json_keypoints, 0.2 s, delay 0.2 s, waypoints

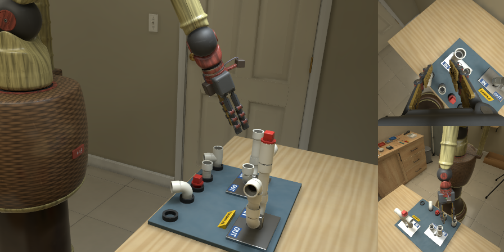R 638 192 197, 36 29 -89, 63 -78 0, 49. Camera 800 -898 585, -26 90 -35, 96 29 4
{"arm": {"points": [594.9, 156.8, 303.7, 616.2, 218.6, 197.2, 659.7, 164.6, 197.2]}}

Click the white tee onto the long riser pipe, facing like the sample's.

{"arm": {"points": [544.0, 189.1, 252.3, 554.3, 247.8, 141.4, 603.6, 189.4, 141.4]}}
